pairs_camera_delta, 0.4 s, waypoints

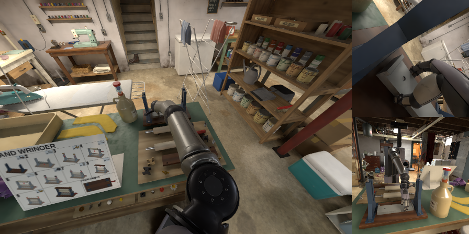R -132 -30 927, 13 61 78, -21 -75 63, 50, tips 12 8 105, 19 71 105, 6 71 106, -8 36 47. Base. Head -56 46. Camera 684, 0 -70 -72

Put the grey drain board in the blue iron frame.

position x=+0 y=+1 z=+0 rotation rx=+0.0 ry=+0.1 rz=-0.2 grip=+8 thumb thumb_x=+0 thumb_y=-5 thumb_z=+0 index index_x=-1 index_y=+5 index_z=+0 middle middle_x=+0 middle_y=+5 middle_z=+0 ring ring_x=+0 ring_y=+0 ring_z=+0 | base forward=+0 left=+0 turn_left=+0.0
